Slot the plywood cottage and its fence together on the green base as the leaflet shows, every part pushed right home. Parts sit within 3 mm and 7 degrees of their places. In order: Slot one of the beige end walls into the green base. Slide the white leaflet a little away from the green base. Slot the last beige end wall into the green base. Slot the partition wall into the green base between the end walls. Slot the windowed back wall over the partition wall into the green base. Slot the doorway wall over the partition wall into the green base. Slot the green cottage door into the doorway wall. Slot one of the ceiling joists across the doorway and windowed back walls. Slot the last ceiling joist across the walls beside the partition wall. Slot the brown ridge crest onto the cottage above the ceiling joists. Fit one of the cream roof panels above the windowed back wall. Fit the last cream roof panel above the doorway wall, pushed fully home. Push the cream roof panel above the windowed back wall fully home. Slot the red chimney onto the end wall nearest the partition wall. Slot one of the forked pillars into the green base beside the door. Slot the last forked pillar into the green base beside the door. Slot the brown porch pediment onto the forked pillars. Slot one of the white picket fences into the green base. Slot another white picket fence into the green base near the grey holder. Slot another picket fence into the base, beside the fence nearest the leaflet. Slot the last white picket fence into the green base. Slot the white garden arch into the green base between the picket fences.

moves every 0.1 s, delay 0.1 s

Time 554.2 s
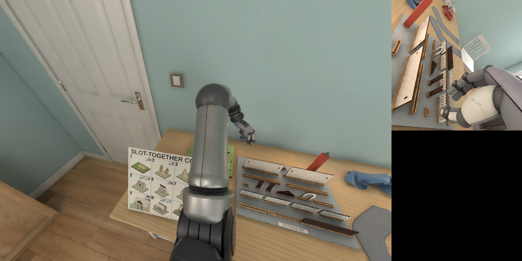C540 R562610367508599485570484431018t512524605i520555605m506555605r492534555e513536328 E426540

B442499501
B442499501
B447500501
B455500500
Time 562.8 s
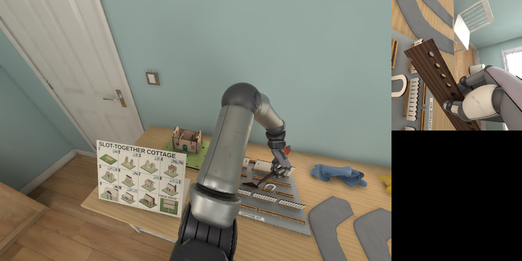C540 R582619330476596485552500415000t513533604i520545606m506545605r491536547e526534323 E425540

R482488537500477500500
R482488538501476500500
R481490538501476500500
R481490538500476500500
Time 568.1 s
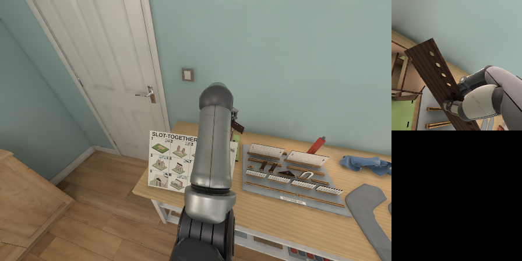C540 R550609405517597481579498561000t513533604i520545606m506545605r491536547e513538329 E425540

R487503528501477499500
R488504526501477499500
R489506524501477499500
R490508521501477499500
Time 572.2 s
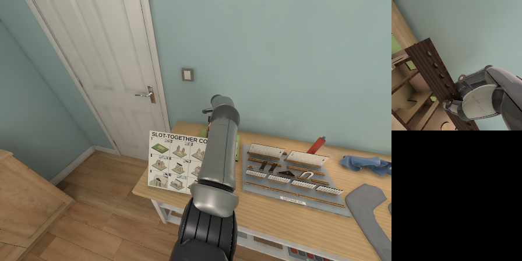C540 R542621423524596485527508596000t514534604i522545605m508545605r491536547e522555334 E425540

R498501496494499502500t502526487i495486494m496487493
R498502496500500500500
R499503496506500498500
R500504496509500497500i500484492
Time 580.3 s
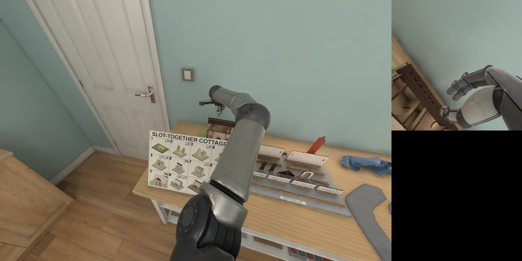C540 R536604420520598498527497596018t512524605i520554605m505555605r492534555e539549325 E425540

Re511528502
Re507523502
hold
hold
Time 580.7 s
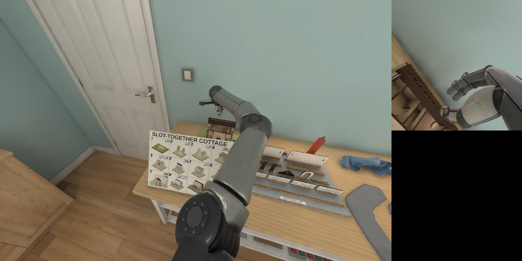C540 R536604420520598498527497596018t512524605i520554605m505555605r492534555e544558325 E425540

hold
hold
B499500500
B494499500
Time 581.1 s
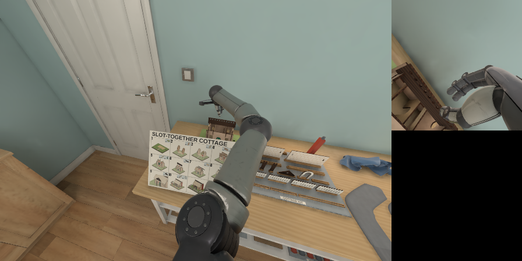C540 R536604420520598498527497596018t512524605i520554605m505555605r492534555e544559326 E425540

B485498500
B474496500
B465495500
B457494500
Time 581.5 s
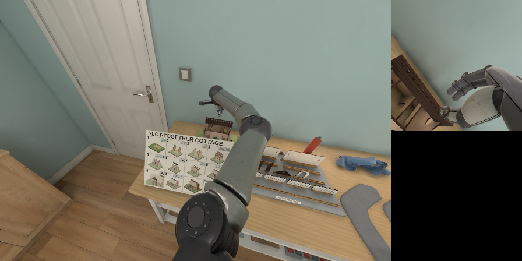C540 R536604420521598498527497596018t512524605i520554605m505555605r492534555e543559326 E425540

B449493500
B443492500
B439492501
B436491501
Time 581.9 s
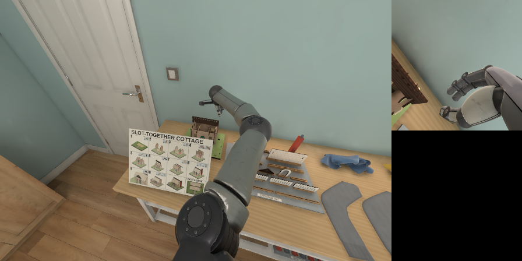C540 R536604420520598498527497596018t512524605i520554605m505555605r492534555e541559326 E425540

B433491500
B432490500
R500499499 B433491500
B435491500
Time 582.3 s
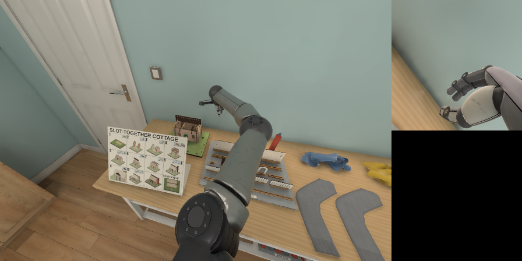C540 R536604420520598498527497596018t512524605i520554605m505555605r492534555e540559326 E425540

B439491500
B444492501
B450493501
B458494500
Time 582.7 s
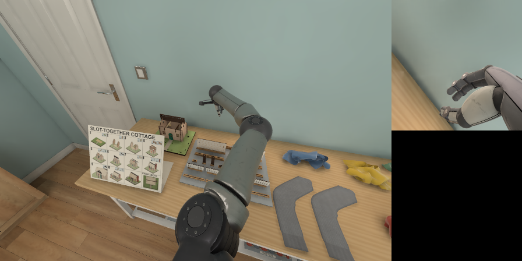C540 R535604420520598498527497596018t512524605i520554605m505555605r492534555e540559326 E425540

B466495500
B475497500
B484498500
hold
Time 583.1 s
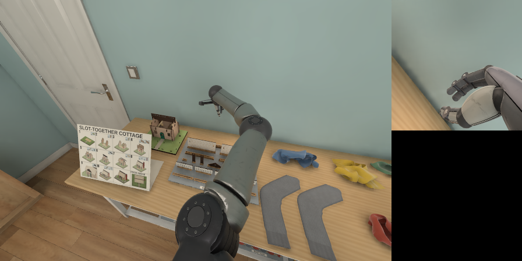C540 R535604420520598498527497596018t512524605i520554605m505555605r492534555e542559326 E425540

hold
hold
R494500495501500503500 B499500500
R491501491501500506500
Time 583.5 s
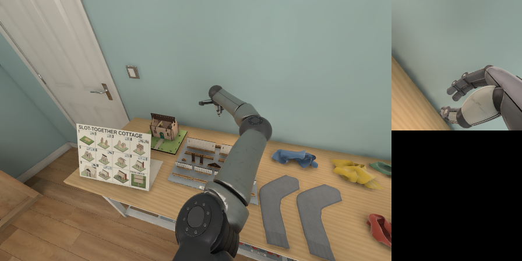C540 R536604420520598498527497596018t512524605i520554605m505555605r492534555e544559325 E425540

R485503486502500510500
R479506483502500512500
R473510481503499514500
R470515478503499515500
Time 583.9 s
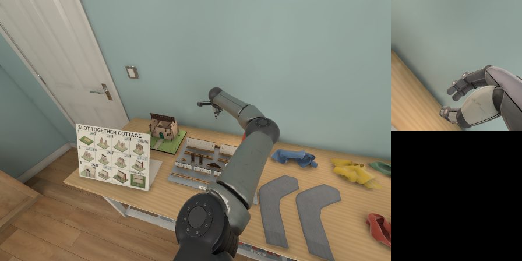C540 R530605416509600500527497596018t512524605i520554605m505555605r492534555e547559323 E425540

R468520475503499517500
R467525473503500518500
R467529473503500517500
R468531475503500515500
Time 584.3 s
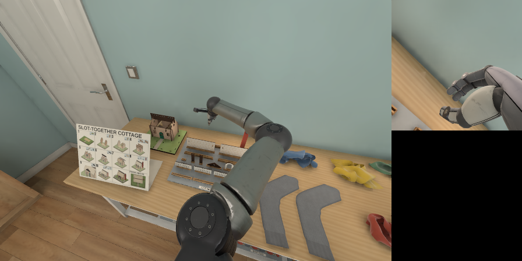C540 R518613408489599504527499596018t512524605i520554605m505555605r492534555e554560318 E425540

R472532478502499511500
R478532482501500507500
R483530486
R488527490
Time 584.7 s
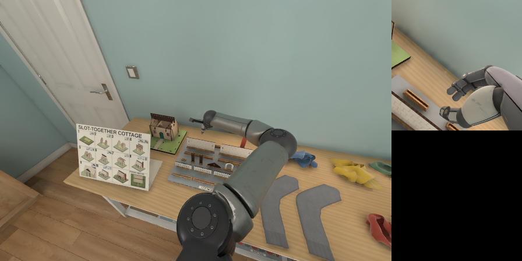C540 R509624401477597507527500596018t512524605i520554605m505555605r492534555e557563315 E425540

R492522494
R496518496
R498511498
hold
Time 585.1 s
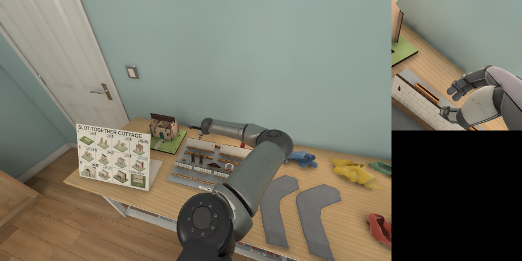C540 R507632399476597507527500596018t512524605i520554605m505555605r492534555e556565316 E425540

hold
hold
R500506498
R500513497
R500518497
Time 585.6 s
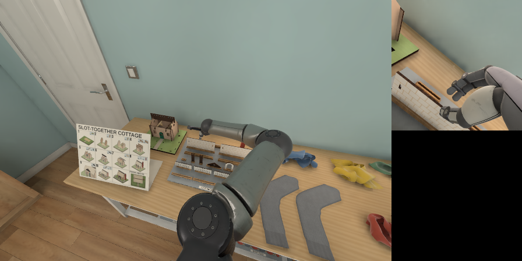C540 R507633399476597507527500596018t512524605i520554605m505555605r492534555e556565317 E425540

R499519498t500505500i500496500m500495500
R499516499i500495500
R499512499t500505500m500494500
R499507499t500505500i500495500m500494500
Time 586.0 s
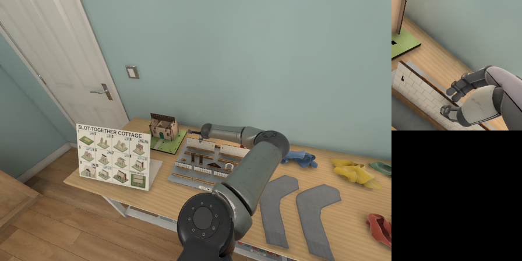C540 R507639398476597507527500596012t512527605i520552605m505551606r492534555e555567318 E425540

Rt500505500i500495500m500494500
Rt500505500i500495500m500494500
Rt500505500i500494500m500495500
Rt501504498i499499499m500498498
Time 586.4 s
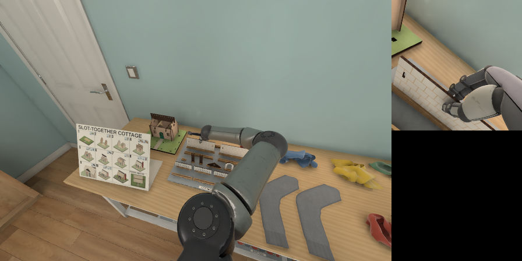C540 R507641398476597507527500596002t512531605i520546606m506546606r492534555e555568318 E425540

Rt501509496i499497498m499496497r500500499
Rt502514494i498496497m499494496r500500497
hold
Ri499495498
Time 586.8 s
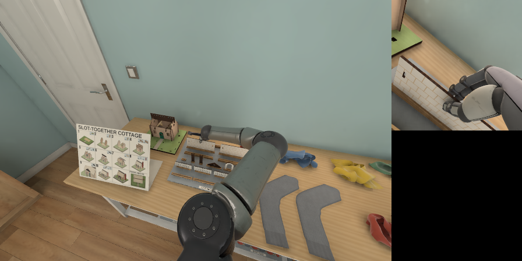C540 R507641398476597507527500596000t512533604i520545605m505545605r492534554e555568318 E425540

Rt501512496r500500498
R499496499r500500498
R499490499r500500498
R499482499
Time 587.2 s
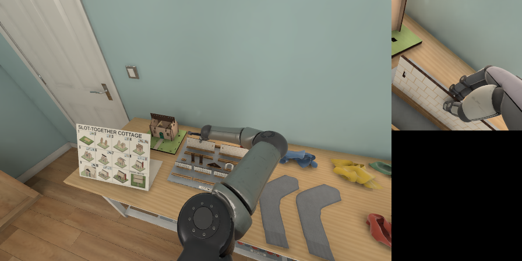C540 R507641398476597507527500596000t512533604i520545605m505545605r492534551e555568318 E425540

R499475499r500500498
R499469500
R499463500
R498457500r500501498
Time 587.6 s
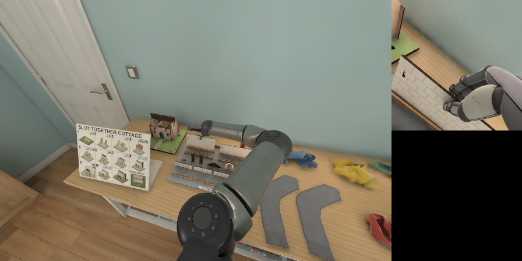C540 R507632398476597507527500596000t512533604i520545605m505545606r492534549e556566317 E425540

R497451501
R496446502
R493442504
R490442506r500501499
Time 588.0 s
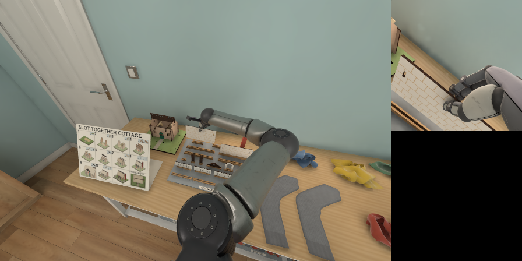C540 R506616399476597507527500596000t512533604i520545605m505545606r492535547e557562314 E425540

R486445508502500499500
R482452509504500499500
R479461510505500499500
R478470510506500499500
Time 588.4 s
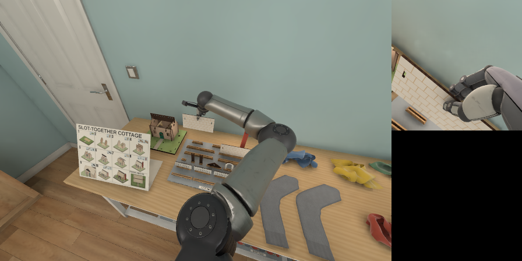C540 R502598402477597509527497596000t512533604i520545605m505545606r492536546e555559316 E425540

R477479510506500498500
R481486508505500498500
R487493504
R494497501502500500500
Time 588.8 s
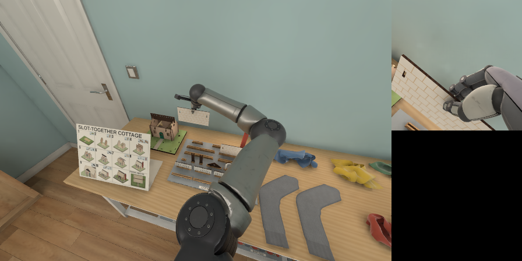C540 R495591406479597515527491596000t512533604i520545605m505545606r492536546e550558320 E425540

hold
hold
hold
B501500500
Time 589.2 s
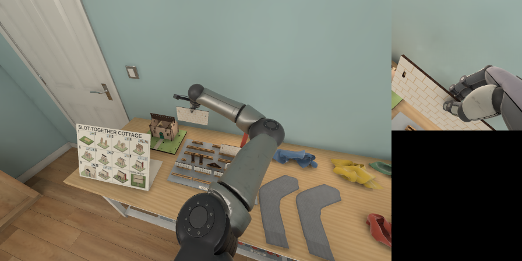C540 R495590406479596516527490596000t512533604i520545605m505545606r492536546e550558321 E425540

B508497500
B520493500
B533488500
B544483500
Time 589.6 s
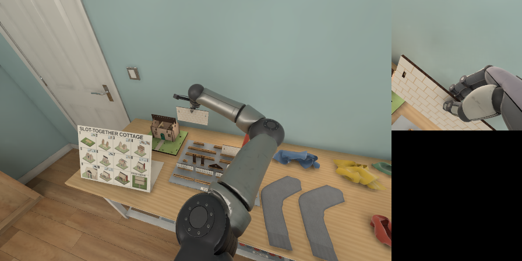C540 R494590406478596516527490596000t512533604i520545605m505545606r492536546e549559321 E425540

B552480500
B555479500
B554480500
B550482500
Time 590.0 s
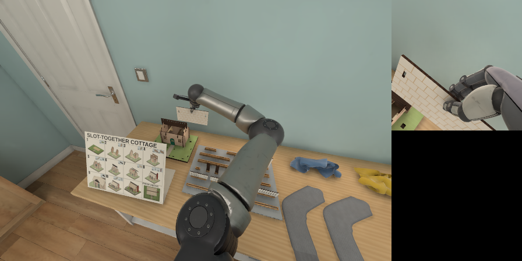C540 R494591406479596516527490596000t512533604i520545605m505545606r492536546e553558319 E425540

B542485500
B530489500
B517493500
hold
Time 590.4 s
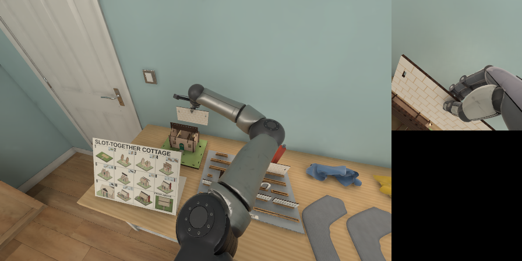C540 R495591406479597516527490596000t512533604i520545605m505545606r492536546e552558319 E425540

hold
hold
hold
hold
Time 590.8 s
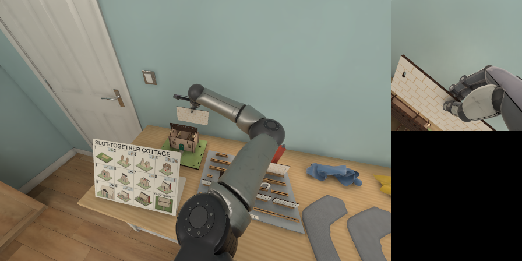C540 R494590406479596516527490596000t512533604i520545605m505545606r492536546e549558321 E425540

hold
hold
hold
R494498501502500499500
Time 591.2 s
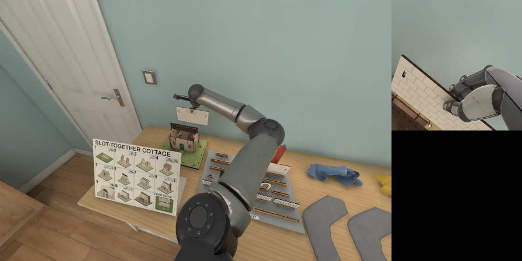C540 R495591406479596516527490596000t512533604i520545605m505545606r492536546e550558321 E425540

R487499503504500498500t501511496m499493496
R480502504506501497500
R476505505508501497500
R474511504508501497500
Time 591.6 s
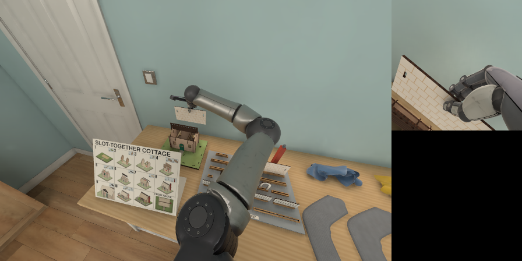C540 R490591407481596521527485595000t512533604i520545605m504545605r492536546e548558322 E425540

R474516503507501497500
R478520501505501497500
R484521500
R490519499
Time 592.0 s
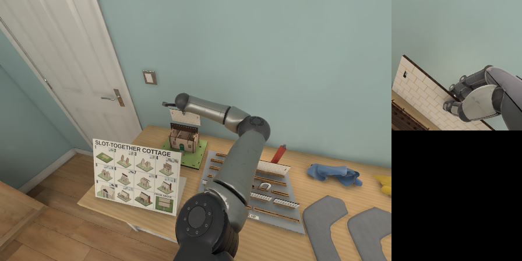C540 R483596409485595528527477593000t512533604i520545605m504545605r492536546e543560326 E425540

R494516499501500500500
R497510499
hold
hold
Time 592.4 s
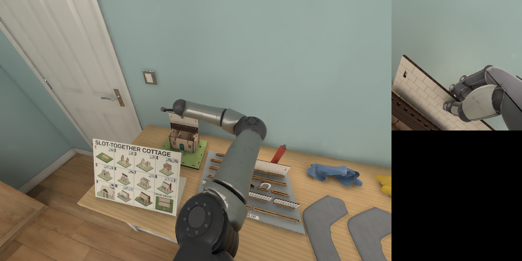C540 R481602409485594529527476593000t512533604i520545605m504545605r492536546e541561328 E425540

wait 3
R500499499t500511496
hold
hold
R500500498500499500500
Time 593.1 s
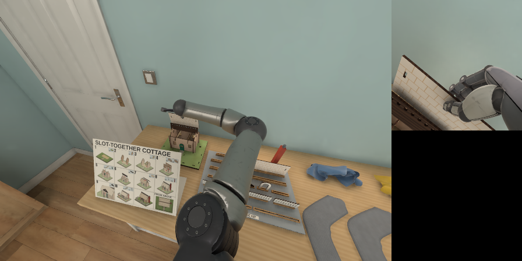C540 R481602409485594529528476593000t512533604i520545605m504545605r492536546e541561328 E425540

R500502498
R500504499501498501500
R500506499501498501500
R500506499501498501500
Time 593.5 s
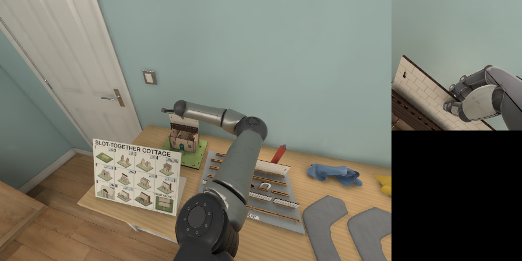C540 R481603409484594529526476593000t512533604i520545605m504545605r492536546e542561327 E425540

R500506499
R499506499500499500500
R499505499
R499505500
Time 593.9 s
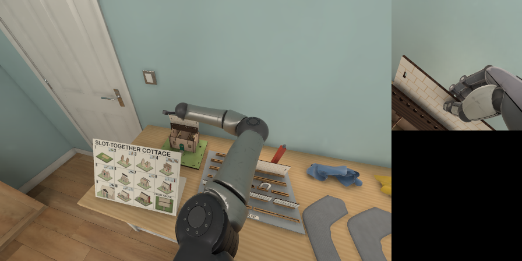C540 R481605409483594529525475594000t512533604i520545605m504545605r492536546e543561327 E425540

R500505500
R500504499502500499500
R499503497504500499500
R498502495506500498500
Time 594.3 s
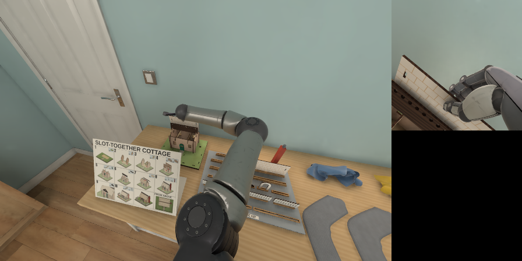C540 R481607409483594530525475594000t512533604i520545605m504545605r492536546e542561327 E425540

R498501493507500498500
R498501493508500497500
R498501493508500498500
R497501494507500498500
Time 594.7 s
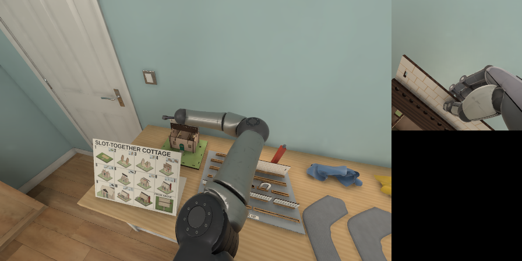C540 R481608408485592537524467591000t512533604i520545605m504545605r492536546e543561327 E425540

hold
hold
hold
hold
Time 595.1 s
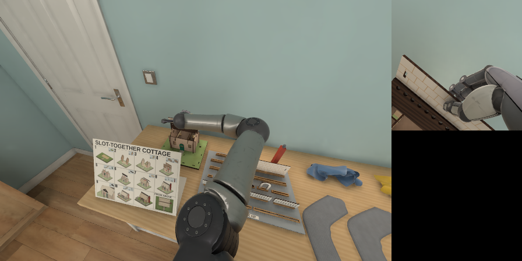C540 R480608407487590542523461589000t512533604i520545605m504545605r492536546e543561327 E425540

Rt500506498i499497499m500497499
Rt499500500i500499500m500499500
Rt500498500i500502500m500502500
Rt500497500i500503500m500503500
R500499499t500497500i500504500m500504500
Rt500494500i500507500m500508500r500499502
Rt501494500i500506500r500498505
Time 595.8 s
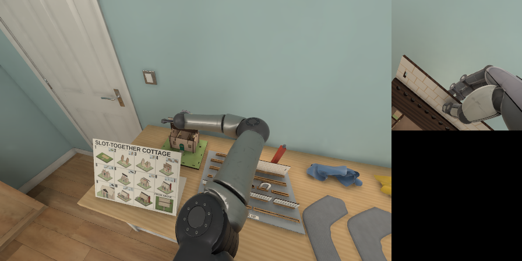C540 R480608407487590542523461589006t512530604i520548605m504548605r492536546e543561327 E425540

Rt501496500m501505500r500498507
R499499499
Ri500501500r500500504
hold
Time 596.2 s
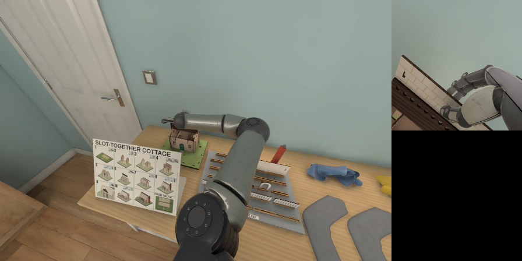C540 R481608407487590542523461589017t512525604i520554605m505554605r492534553e543561327 E425540

Rr500500502
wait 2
R499496498
R498490496
R498483493e502493497
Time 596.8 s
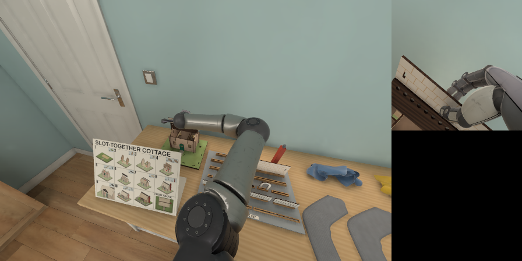C540 R480608406487590542523461589017t512524604i520554605m505554605r492534555e543561326 E425540

R498477491e503492496
R500472490500499502500
R503467492501498505500
R510463494502496510500
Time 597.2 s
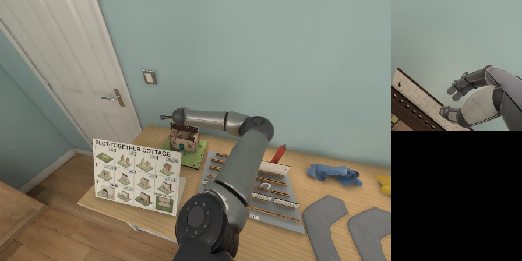C540 R480600404485589542523462589018t512524604i520554605m505554605r492534555e545559325 E425540

R518460497504494514500
R523457499505493518500
R526455501506492520500
R525457501505492520500e525501472
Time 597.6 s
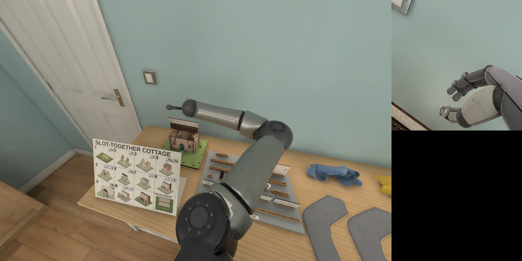C540 R486586403468584545524462589018t512524604i520554605m505554605r492534555e553558318 E425540

R524460501505493519500
R520464501504494517500
R517469501504495514500
R512477501503496510500
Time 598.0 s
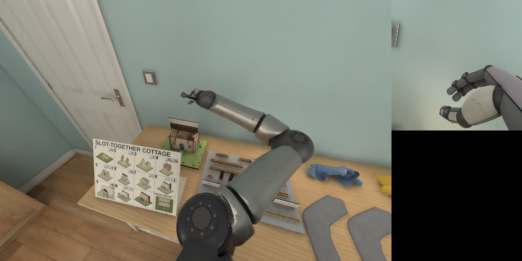C540 R493572404447572545525462589018t512524604i520554605m505554605r492534555e561559309 E425540

R507487500
R502494499
R499498499
hold
